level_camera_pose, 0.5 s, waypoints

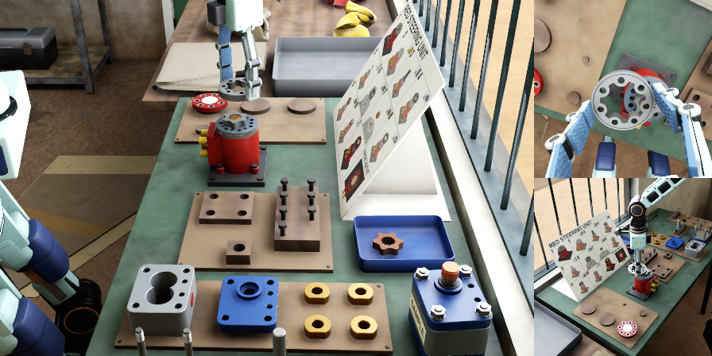R -66 541 1203, 0 100 1, 56 1 -83, 81. Base. Camera 1527, -1 53 85, 100 2 0
R484635551500600501556501417081 B500500500

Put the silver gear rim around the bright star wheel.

R482640539500600501556501417070
